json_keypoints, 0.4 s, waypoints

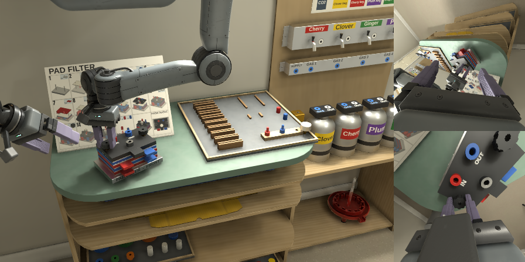R 55 95 113, 0 0 -100, -28 -96 0, 30. L -139 176 244, 41 -54 -73, 35 84 -43, 94. Base. Camera -954 -77 735, 85 -9 -51, -12 -99 -1
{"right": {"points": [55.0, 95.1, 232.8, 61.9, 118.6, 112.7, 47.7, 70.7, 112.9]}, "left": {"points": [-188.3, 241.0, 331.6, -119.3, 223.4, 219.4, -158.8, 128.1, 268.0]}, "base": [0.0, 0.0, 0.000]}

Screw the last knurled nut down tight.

{"right": {"points": [55.7, 94.3, 233.2, 64.2, 98.6, 113.1, 46.3, 89.7, 113.2]}, "left": {"points": [-186.2, 239.7, 333.0, -118.6, 222.7, 219.9, -157.4, 127.2, 268.5]}, "base": [-0.1, 0.1, 0.000]}
